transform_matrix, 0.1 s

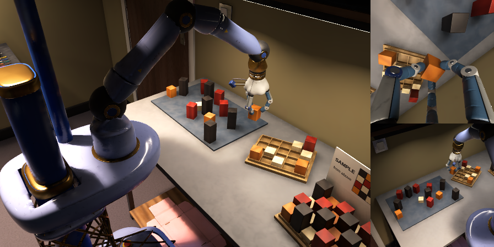R 609 -120 153, 12 3 -99, 97 23 12, 37, tips 0 -25 145, 25 12 146, -24 13 146. Base. Camera -239 -808 817, 49 67 -57, 80 -60 -2
matrix: -0.230 0.966 0.118 0.609 0.973 0.227 0.033 -0.120 0.005 0.122 -0.992 0.153; gripper: 0.037; thumb: 0.000 -0.025 0.145; index: 0.025 0.012 0.146; middle: -0.024 0.013 0.146
base: 0.000 0.000 0.000

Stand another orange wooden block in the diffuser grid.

matrix: -0.272 0.955 0.119 0.607 0.962 0.270 0.033 -0.172 0.000 0.123 -0.992 0.149; gripper: 0.022; thumb: 0.000 -0.018 0.143; index: 0.010 0.007 0.141; middle: -0.009 0.008 0.141
